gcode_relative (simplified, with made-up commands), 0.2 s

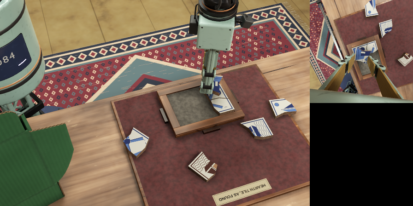R 601 341 100, 1 1 -100, 59 -81 0, 54. Camera 988 -267 900, -43 44 -79, 72 70 0

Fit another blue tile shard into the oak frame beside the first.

G91 G1 X-12.9 Y-18.9 Z-1.7 A0.1 B0.1 C16.2 S46.3
